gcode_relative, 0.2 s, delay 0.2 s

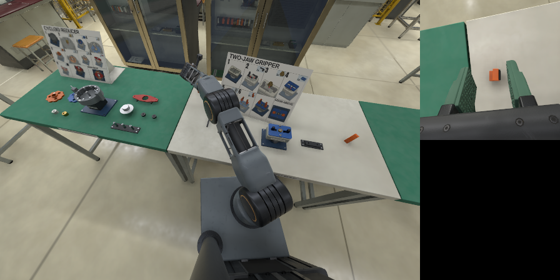R 771 195 113, 70 -20 -69, -27 -96 0, 43. Base. Camera 7 163 661, 51 -3 -86, -5 -100 0

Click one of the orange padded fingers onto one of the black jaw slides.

G91 G1 X6.6 Y-4.8 Z-13.8 A0.0 B-0.1 C-3.0 S25.0
